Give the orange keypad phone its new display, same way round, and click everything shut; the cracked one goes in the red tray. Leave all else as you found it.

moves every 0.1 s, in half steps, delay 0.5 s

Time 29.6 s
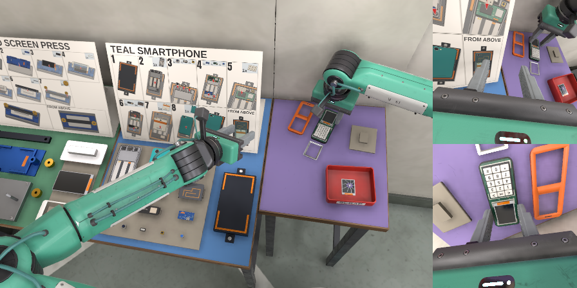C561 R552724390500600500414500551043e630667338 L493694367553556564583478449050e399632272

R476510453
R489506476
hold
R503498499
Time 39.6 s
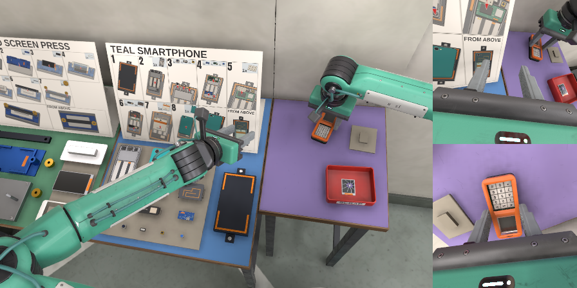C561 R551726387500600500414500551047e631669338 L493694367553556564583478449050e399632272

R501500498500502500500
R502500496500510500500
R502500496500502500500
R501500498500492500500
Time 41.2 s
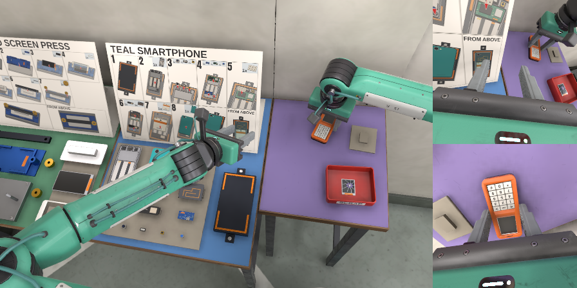C561 R551728387500600500414500551047e630669338 L493694366553556564583478449050e399632272

R503524497
R503512497
R503502497
R503494497
R503492497
R502492496
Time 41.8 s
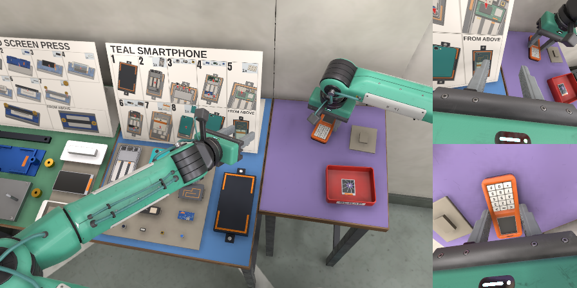C561 R551728387500600501414500551047e630670338 L493694366553556564583478449050e399632273

hold
hold
hold
R503502499
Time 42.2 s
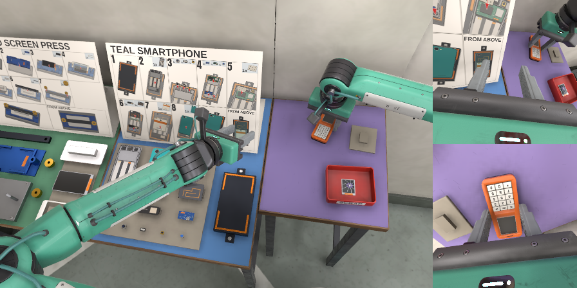C561 R551728387500600500414500551047e630669338 L493695367553556564583478449050e399632272

R501504498502500501510
R501504498502500501509
R503500499500500500500
hold
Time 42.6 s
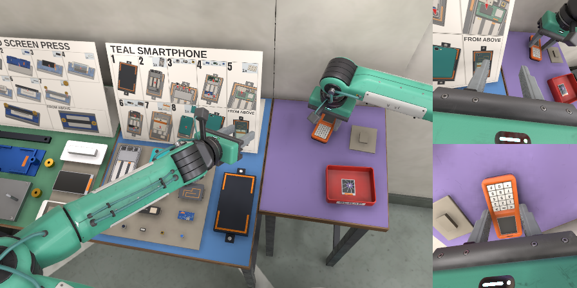C561 R551727387500600500414500551047e630669338 L493694367553556564583478449050e399632272

R501494498
R502474496
R502448494500500500534
R506426485
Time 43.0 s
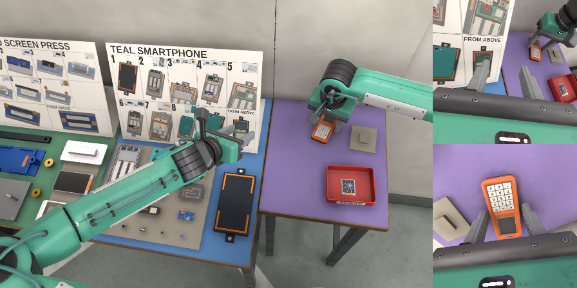C561 R551728387500600500414500551056e631669338 L493694367553556564583478449050e399632272

R508418471
R514424452
R518434436
R522440429
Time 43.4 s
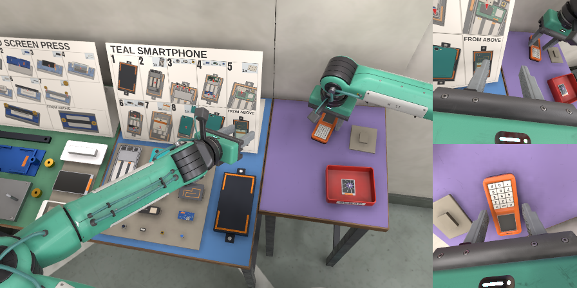C561 R551722387500600500414500551067e631667338 L493694367553556564583478449050e399632272

R520446428
R517456435
R514466452
R509482473
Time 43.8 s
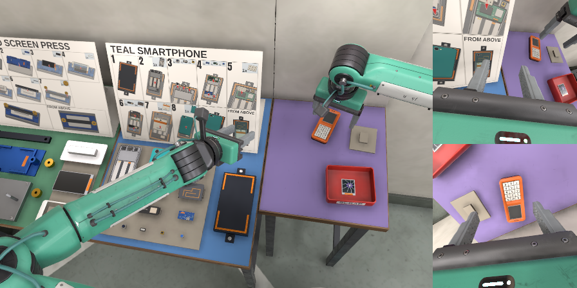C561 R553706377500600500414500551090e637659337 L493694367553556564583478449050e399632272

R504494491
hold
hold
hold
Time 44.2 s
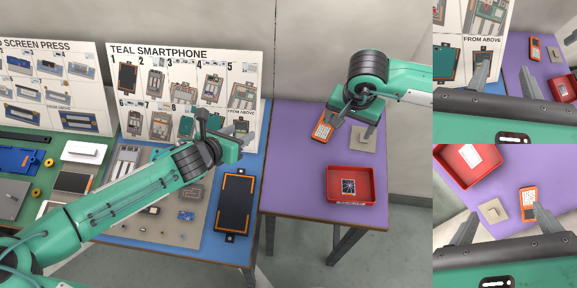C561 R557696364500600501414500551090e644655335 L493694367553556564583478449050e399632272

hold
hold
hold
hold
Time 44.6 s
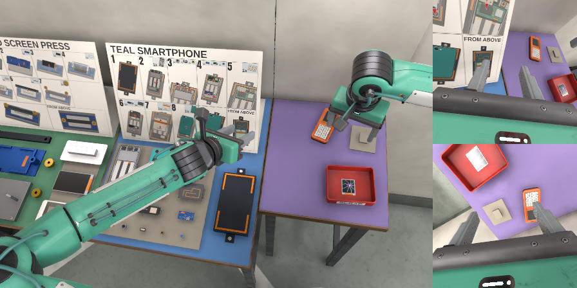C561 R557696363500600500414500551090e645655335 L493694367553556564583478449050e399632272

hold
hold
hold
hold
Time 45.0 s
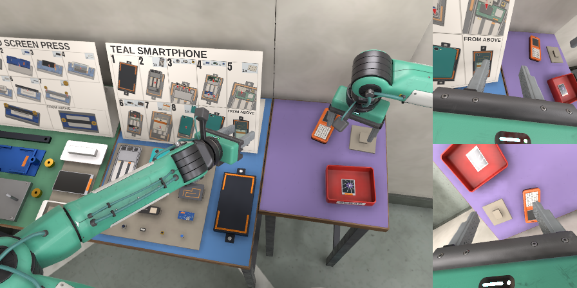C561 R557696363500600500414500551090e645655335 L493694367553556564583478449050e399632272

hold
hold
hold
hold
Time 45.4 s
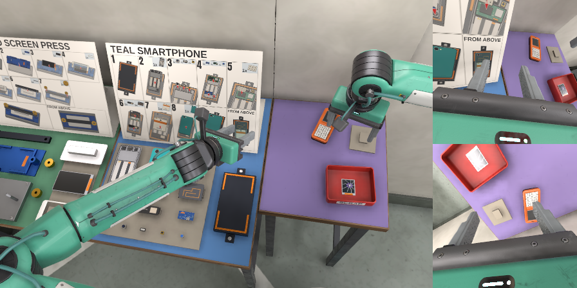C561 R557696363500600500414500551090e645655335 L493694367553556564583478449050e399632272

done
